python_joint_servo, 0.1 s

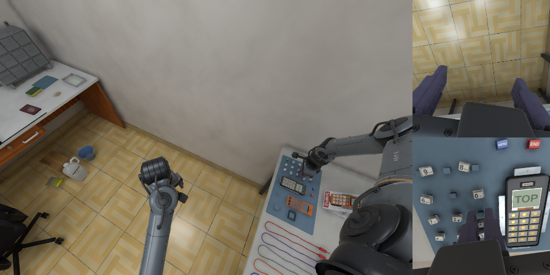R joints 6 84 -76 71 -20 11 -120, 140 -690 842, 0 -1 -100, -41 91 -1, 12. L joints 28 -13 -46 85 27 -115 21, 456 -81 1074, 0 0 -100, 0 -100 0, 94. Torso joints 606. Base. Camera 213 -49 1729, 43 -39 -82, -68 -74 0
right.servo_j([0.099, 1.460, -1.331, 1.244, -0.341, 0.187, -2.096])
right.gripper.move(0.012)
left.servo_j([0.483, -0.219, -0.794, 1.475, 0.480, -2.011, 0.359])
left.gripper.move(0.094)
torso.move(0.606)
base.move(0.000, 0.000, 0.000)

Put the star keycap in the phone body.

right.servo_j([0.119, 1.481, -1.314, 1.358, -0.388, 0.041, -2.049])
right.gripper.move(0.009)
